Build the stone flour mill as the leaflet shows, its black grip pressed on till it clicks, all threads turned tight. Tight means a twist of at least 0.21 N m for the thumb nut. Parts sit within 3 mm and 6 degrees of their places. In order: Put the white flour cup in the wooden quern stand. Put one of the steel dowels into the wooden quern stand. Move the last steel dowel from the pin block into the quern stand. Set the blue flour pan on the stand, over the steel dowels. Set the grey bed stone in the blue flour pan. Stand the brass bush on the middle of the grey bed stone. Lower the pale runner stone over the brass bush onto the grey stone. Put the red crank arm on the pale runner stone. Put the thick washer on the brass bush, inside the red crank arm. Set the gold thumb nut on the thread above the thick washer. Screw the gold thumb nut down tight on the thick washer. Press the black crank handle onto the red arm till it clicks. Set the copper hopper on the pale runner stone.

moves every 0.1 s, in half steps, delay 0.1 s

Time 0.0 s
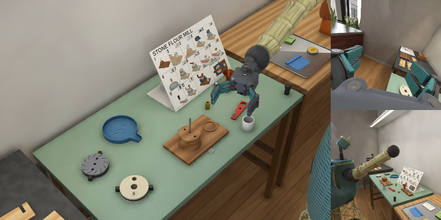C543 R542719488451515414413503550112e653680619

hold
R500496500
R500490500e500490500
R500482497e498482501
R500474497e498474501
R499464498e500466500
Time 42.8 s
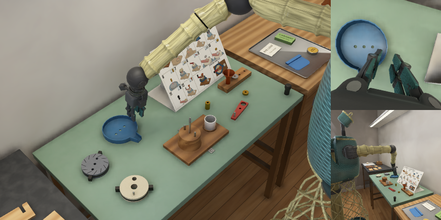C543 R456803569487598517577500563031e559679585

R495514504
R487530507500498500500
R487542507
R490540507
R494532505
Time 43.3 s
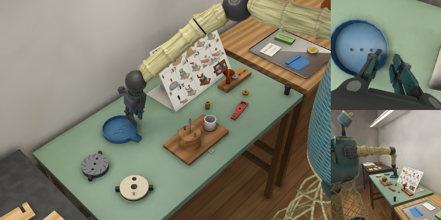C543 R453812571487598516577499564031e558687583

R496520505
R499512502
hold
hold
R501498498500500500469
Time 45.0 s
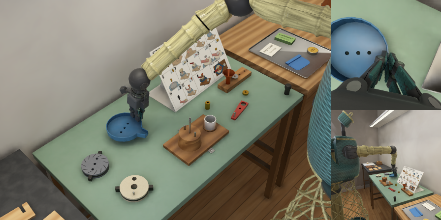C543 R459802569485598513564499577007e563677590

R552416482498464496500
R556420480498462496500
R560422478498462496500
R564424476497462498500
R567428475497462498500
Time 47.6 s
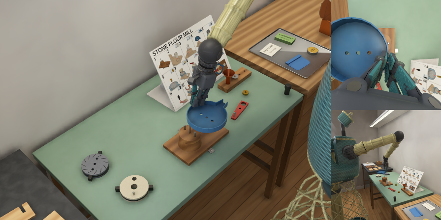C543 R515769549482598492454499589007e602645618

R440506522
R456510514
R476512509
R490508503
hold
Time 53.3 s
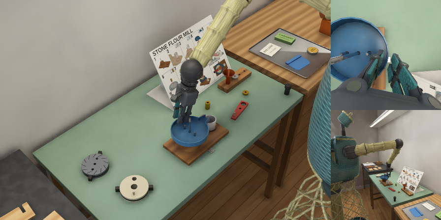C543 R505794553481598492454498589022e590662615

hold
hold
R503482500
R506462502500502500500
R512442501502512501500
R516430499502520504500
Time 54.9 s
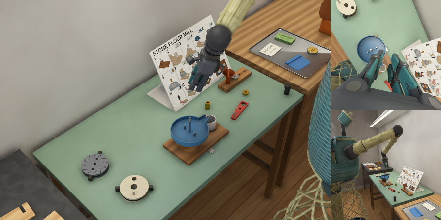C543 R520747550467594508502493600022e612628617

R510496497
hold
hold
hold
B500500505
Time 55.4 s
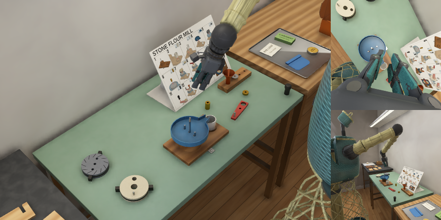C543 R522746549467594509506493600022e613628617

B500500518
B500500533
R497500495 B500500537
B500500527
hold
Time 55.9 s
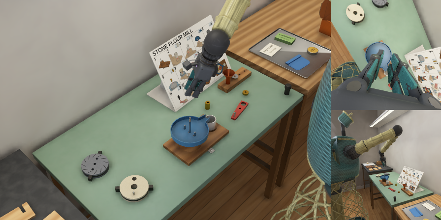C543 R513746536466594506496493600022e597628612

R506498505
hold
hold
hold
hold
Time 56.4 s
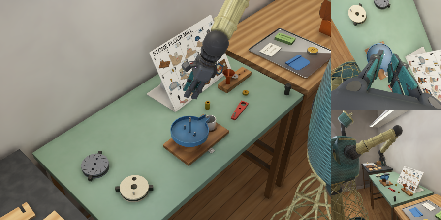C543 R513746536466594505496493600022e597628613

hold
hold
hold
hold
hold
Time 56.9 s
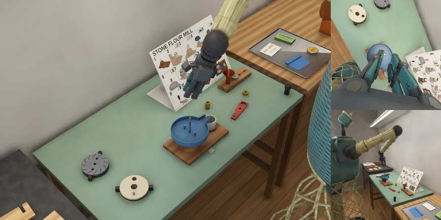C543 R513746536466594505496493600022e597628613

hold
R500498500e506504500
Re511508500
Re514512500
Re515512498
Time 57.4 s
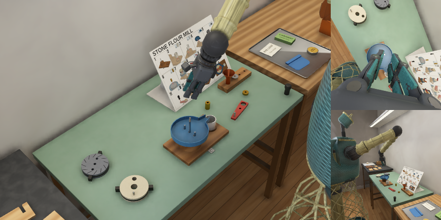C543 R513746536466594505496493600022e599629613

Re515514498
Re518516498
Re520520499
Re520522499
Re518520498
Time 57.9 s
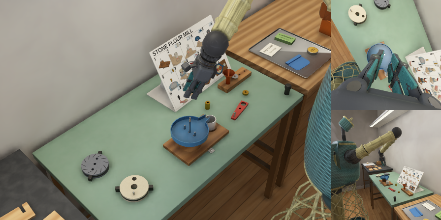C543 R513746536466594505496493600022e604634612

Re517520499
Re514518500
Re513516498
R501502499e510514498
Re507512498
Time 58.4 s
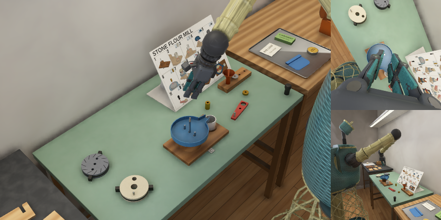C543 R514746536466594505496493600022e608639612

hold
hold
hold
hold
hold
R477502495500496500500
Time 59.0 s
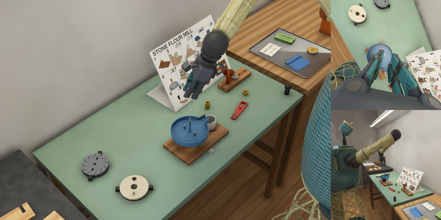C543 R514746536466594505496493600022e608640612

R453506489499492499518
R427516481499488499500
R409526478501484501536
R404536476503482503500
R406544478504482501517
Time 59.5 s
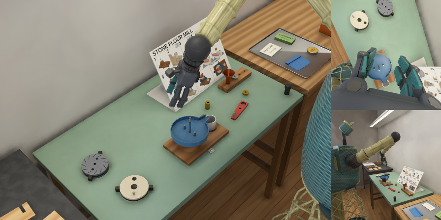C543 R491752531466594501482492598062e592646606

R410552479507482501500
R410558479509482503524
R413562479509482503500
R417566480507482504525
R419570482506482503500
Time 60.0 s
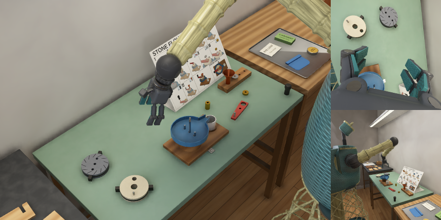C543 R467769525465594502466485593111e571658594

R420570483507482501500
R420570483506482500500
R420570480503482500500
R420572480499482501500
R422572481494480500500
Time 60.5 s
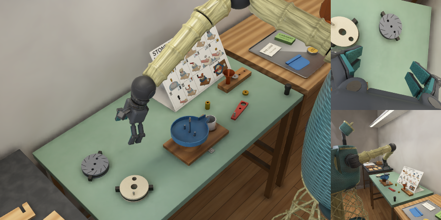C543 R445788520466594498450484585112e555678583

R422572481487478499500
R423568480482480499500
R431562483482482499500
R443550485483484501500
R459534489485488502500
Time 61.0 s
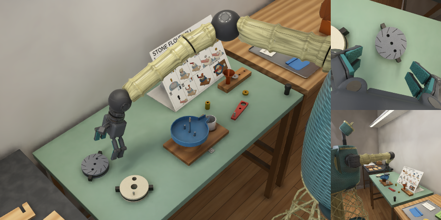C543 R427804516471593478436498576112e547707576

R476522494490492502500
R490510499496496502500
hold
R500500500
hold
R500504500
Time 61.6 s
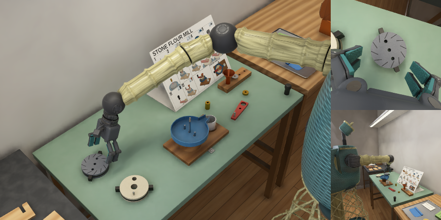C543 R425806515471592474434500575112e547714574

R496520499
R488538495
R483544489
R480538487499500501500
R480526484
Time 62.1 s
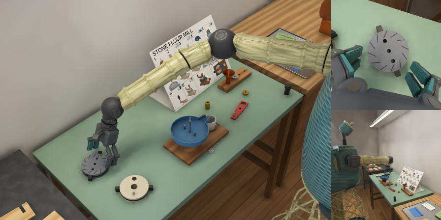C543 R422815513471592474433500575112e544721569

R480514481
R480506481
R482504484
R490502490
hold
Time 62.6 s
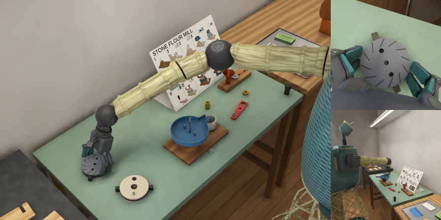C543 R417817509471592474433500575112e542725561

hold
R500500500500500500484
hold
hold
hold
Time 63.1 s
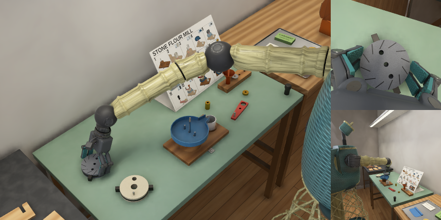C543 R417817509471592474433500575109e542725561

hold
hold
R518490501506514497500
R540480501510528495500
R557464504511536497500
R568450506510542495500
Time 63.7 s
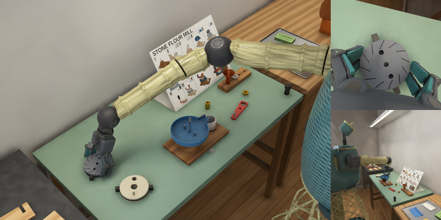C543 R422816509469593482445498583109e543713566

R575448507507548496500
R581448507501552499500
R584446507496554502500
R588440505489556503500
R594436505483558503500
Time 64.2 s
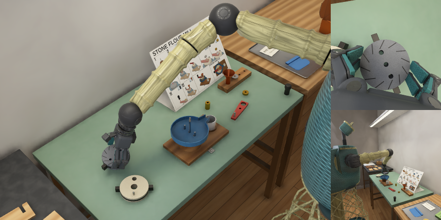C543 R444803511465594499489497599109e548683573

R595436504480558501500
R593436502477558498500
R593436502477560498500
R595436504479560499500
R595438504481558496500
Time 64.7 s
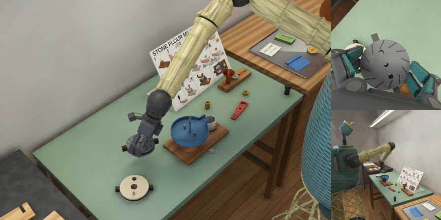C543 R469787512464593500544517588109e561664585

R596442502484558493500
R599450505493562490500
R602456505502564486500
R601462504514562483500
R595470504522558482500
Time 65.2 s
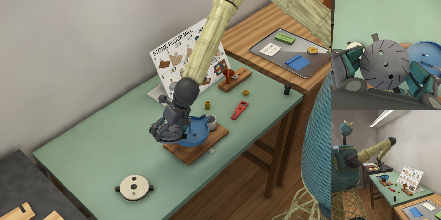C543 R497775514474596512586517548109e569648585

R579478503525550485500
R564484502525540488500
R545490501519528491500
R527492500515516495500
R511494500508508497500
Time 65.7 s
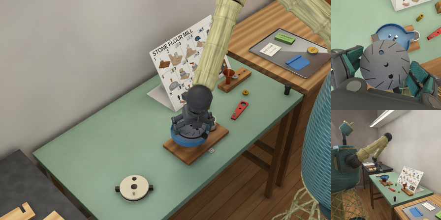C543 R515771515493593537599501514109e566640571

hold
hold
hold
R499498516
R496500537497500500500
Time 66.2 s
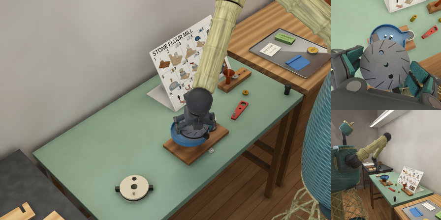C543 R515771516495592540599500512109e566640571

R492504555
R491504568497498500500
R491504565
R493502557
R497506538
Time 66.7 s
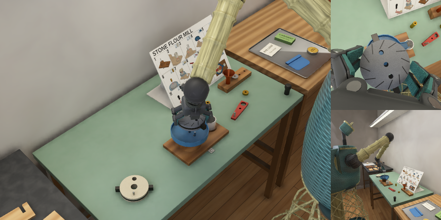C543 R513773532495593537599500513109e573641583

R498508520
R499504507
hold
hold
hold
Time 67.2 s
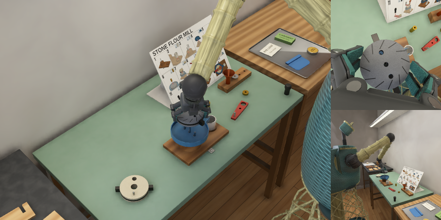C543 R512775536495593538599500513109e573642585

hold
R501498499
R501502499
R501506499
R500508497
R500508497
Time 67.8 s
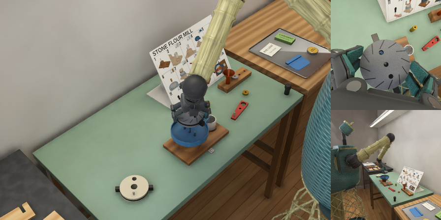C543 R513777536495593538599500513109e572644585

R501506499
R501506499
R501506499
R501506499
R501506499
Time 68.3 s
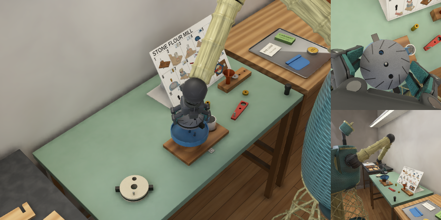C543 R513780536495593538599500513109e571645584

R501506499
R501508499
R499508499
R499506499
R501504499
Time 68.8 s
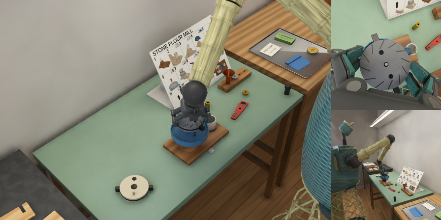C543 R512783536495593538599500513109e569647584

R501506499
R501506499
R500506497
R500506497
R501506499
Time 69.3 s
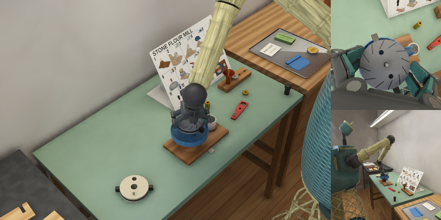C543 R513786536495593538599500513109e568649584

R501506499
R500508500
R500508500
R501506499
R501504499
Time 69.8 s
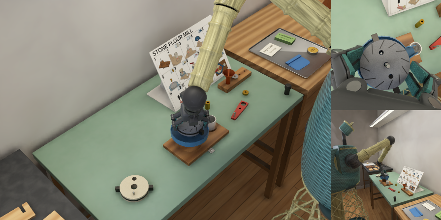C543 R513789536495593538599500513109e566651583

R501506499
R501506499
R501508499
R500506497
R500506497
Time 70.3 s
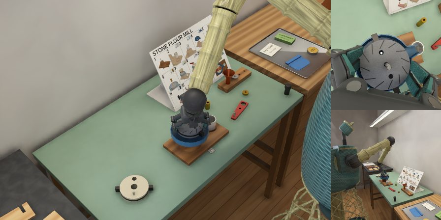C543 R513792536495593538599500513109e565653583

R501506499
R501508499
R501506499
R499506499
R499506499
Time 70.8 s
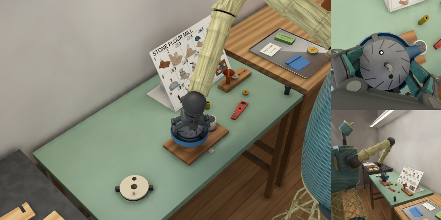C543 R513795536495593538599500513109e564655583

R501506499
R501506499
R501506499
R501504499
R501496499500500500500
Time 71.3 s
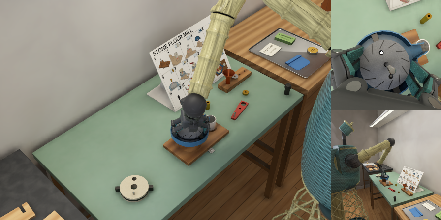C543 R513797536494592538599501513109e563656583

hold
hold
hold
hold
hold
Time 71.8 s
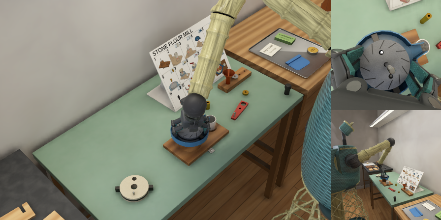C543 R513797536494593537599501513109e563656583

R500500500499500499510
hold
hold
hold
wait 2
R503482491
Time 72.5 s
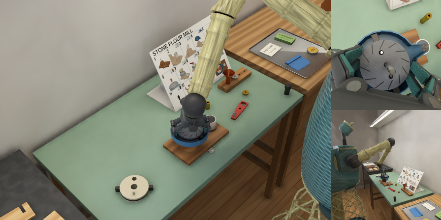C543 R513797536495593537599501513112e563656583

R504464487
R505452494494492503500
R509448508488484508500
R517444532485476510500
R523444552485472510477
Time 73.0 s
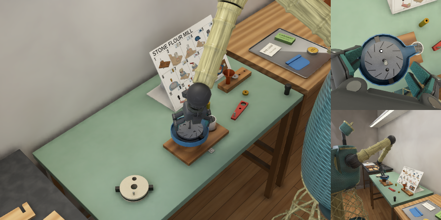C543 R515784538486595529597507524112e575647591

R529452565488470508500
R535464577492468506460
R538478585497468503466
R541492591500470500468
R543506589503470497500
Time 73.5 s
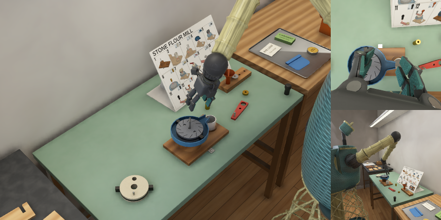C543 R525776559475595517585513551056e606643613

R540520586506470497500
R537538581507470496500
R534552575510470495500
R531564567511472494500
R527570558510472495500
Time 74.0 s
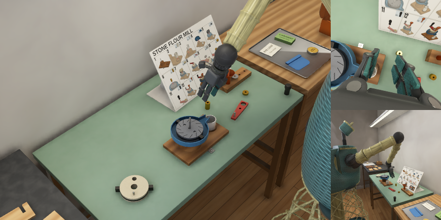C543 R535787581474595516568506574044e620650623

R523566546508476497500
R518556533508480497500
R511540521506486500500
R506526514503492500500
R503510506503496500500
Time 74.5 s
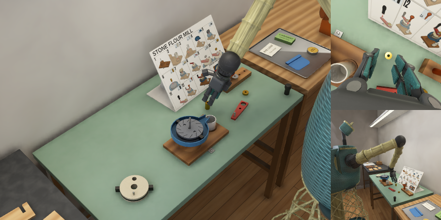C543 R539801590473595517554500584044e621657627

hold
R500500497
hold
R499502501
R497514506
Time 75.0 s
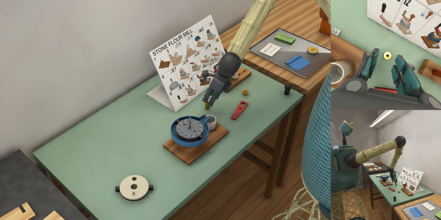C543 R539802590473595518554500584044e620658627

R493528510
R490538510
R489540509
R492532506
R494520503
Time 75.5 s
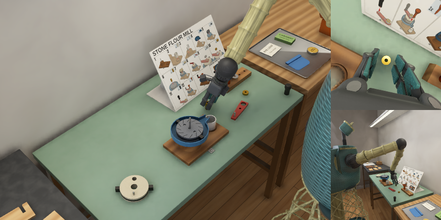C543 R537811593473595518554499584044e616665628

R497508500
hold
hold
R500500500500500500468
hold
